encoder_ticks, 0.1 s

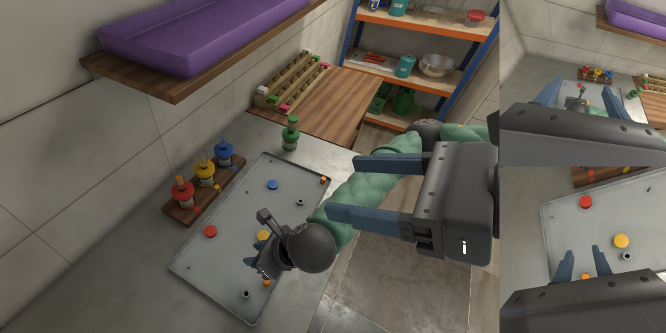R joints 58 31 -78 114 28 -88 77, 750 -12 106, 59 0 -81, 0 -100 0, 35. L joints 126 29 -109 141 51 -87 115, 605 8 487, 88 -3 -47, -3 -100 1, 75. Torso joints 762. Base. Camera 599 232 725, 37 -57 -73, -84 -54 -1
2709,2405,1166,3344,2361,1050,2920,35,3486,2383,811,3651,2624,1054,3358,75,762,0,0,2048

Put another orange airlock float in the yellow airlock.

2680,2403,1145,3378,2324,1030,2954,35,3486,2383,811,3651,2625,1054,3358,75,762,0,0,2048
